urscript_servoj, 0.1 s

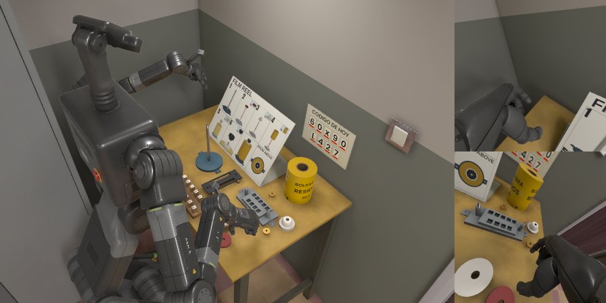R joints -26 49 -17 139 -3 -75 71, 260 -276 56, 2 5 -100, 93 -37 0, 46, tips 15 5 124, 15 89 126, 6 44 74, -10 40 66, -21 39 60. L joints 31 47 -21 106 23 -83 91, 548 366 228, 42 -27 -87, -54 -84 0, 36, tips 15 -12 125, 16 -83 125, 6 -44 74, -10 -40 66, -22 -39 60. Torso joints 381. Base. Camera -234 -826 1097, 45 59 -67, 79 -61 0
servoj([-0.4608, 0.8476, -0.2996, 2.4277, -0.0479, -1.3125, 1.2342]) # right
rq_move(134) # right
set_thumb([0.015, 0.005, 0.124]) # right
set_index([0.015, 0.089, 0.126]) # right
set_middle([0.006, 0.044, 0.074]) # right
set_ring([-0.010, 0.040, 0.066]) # right
set_little([-0.021, 0.039, 0.060]) # right
servoj([0.5460, 0.8244, -0.3735, 1.8500, 0.3928, -1.4436, 1.5806]) # left
rq_move(158) # left
set_thumb([0.015, -0.012, 0.125]) # left
set_index([0.016, -0.083, 0.125]) # left
set_middle([0.006, -0.044, 0.074]) # left
set_ring([-0.010, -0.040, 0.066]) # left
set_little([-0.022, -0.039, 0.060]) # left
set_torso([0.381])
set_base([0.000, 0.000, 0.0000])

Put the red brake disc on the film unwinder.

servoj([-0.4381, 0.9311, -0.3321, 2.4264, 0.0189, -1.2102, 1.1649]) # right
rq_move(135) # right
set_middle([0.005, 0.044, 0.074]) # right
set_ring([-0.009, 0.041, 0.067]) # right
servoj([0.5452, 0.8244, -0.3736, 1.8496, 0.3927, -1.4427, 1.5807]) # left
set_thumb([0.015, -0.011, 0.125]) # left
set_middle([0.006, -0.043, 0.074]) # left
set_little([-0.021, -0.039, 0.060]) # left
set_base([0.000, 0.000, 0.0001])
